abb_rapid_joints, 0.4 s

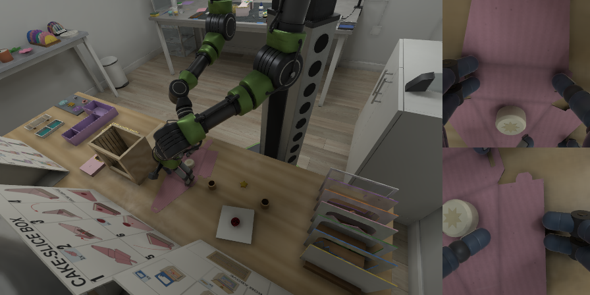R joints -31 -1 76 56 -49 63, 458 87 13, 44 27 -86, 33 -94 -12, 46, tips 0 -32 130, 12 31 131, -12 32 131. L joints 4 5 77 39 -68 110, 508 183 18, -6 -3 -100, 54 -84 -1, 73, tips 0 45 145, 12 -45 146, -12 -45 147. Torso joints 752. Base. Camera 496 638 593, -23 -63 -74, -89 45 -10
T_ROB_R: MoveAbsJ [-30.9,-0.6,75.7,55.9,-49.4,63.4], vmax, fine, tool0;
T_ROB_R: g_MoveTo 46.4;
T_ROB_R: Set_thumb [0.0,-32.0,129.6];
T_ROB_R: Set_index [11.5,30.8,130.7];
T_ROB_R: Set_middle [-11.5,32.3,130.7];
T_ROB_L: MoveAbsJ [4.0,5.1,77.1,38.6,-68.5,110.0], vmax, fine, tool0;
T_ROB_L: g_MoveTo 72.8;
T_ROB_L: Set_thumb [0.0,45.3,145.4];
T_ROB_L: Set_index [11.5,-44.7,146.1];
T_ROB_L: Set_middle [-11.5,-44.5,146.7];
Set_torso [752.1];
Set_base [0.0,0.0,0.0];

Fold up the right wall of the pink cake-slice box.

T_ROB_R: MoveAbsJ [-32.3,-1.1,80.2,52.9,-50.6,68.6], vmax, fine, tool0;
T_ROB_R: g_MoveTo 45.9;
T_ROB_R: Set_thumb [0.0,-31.8,130.2];
T_ROB_R: Set_index [11.5,30.8,131.0];
T_ROB_R: Set_middle [-11.5,31.1,130.5];
T_ROB_L: MoveAbsJ [4.4,5.7,74.2,39.7,-67.4,108.2], vmax, fine, tool0;
T_ROB_L: g_MoveTo 74.0;
T_ROB_L: Set_thumb [0.0,48.4,145.7];
T_ROB_L: Set_index [11.5,-39.7,148.1];
T_ROB_L: Set_middle [-11.5,-44.3,146.7];
Set_torso [751.1];
Set_base [-0.2,0.0,0.0];
